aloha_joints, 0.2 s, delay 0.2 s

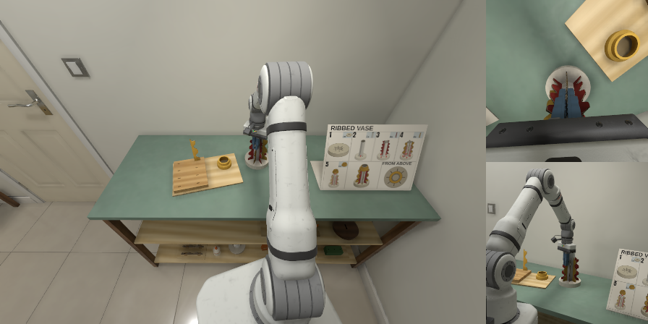R joints 14 38 91 0 51 28, 631 -147 932, 1 0 -100, 67 74 1, 2. Torso joints 492. Camera 0 125 1525, 66 -22 -71, -31 -95 0
[0.252, 0.659, 1.583, 0.003, 0.892, 0.480, 0.02, 0.492]

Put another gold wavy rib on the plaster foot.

[0.252, 0.661, 1.585, 0.003, 0.888, 0.480, 0.12, 0.492]
